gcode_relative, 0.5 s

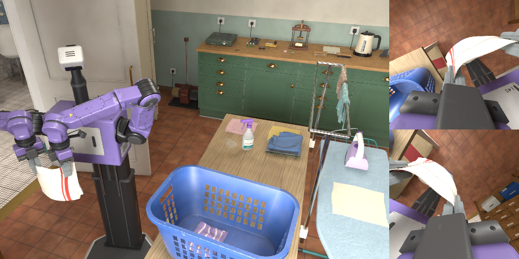R 380 -59 1246, 0 3 -100, 72 -70 -2, 7. L 379 63 1246, -1 -3 -100, -70 -72 3, 6. Base. Camera 1254 692 2032, -84 -13 -53, -15 99 -1

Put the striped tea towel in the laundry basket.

T1 G91 G1 X0.0 Y0.0 Z0.0 A0.0 B0.0 C0.0 S6.7
T2 G91 G1 X0.0 Y0.0 Z0.0 A0.0 B0.0 C0.0 S5.5
M100 (base) 19.8 0.0 0.8
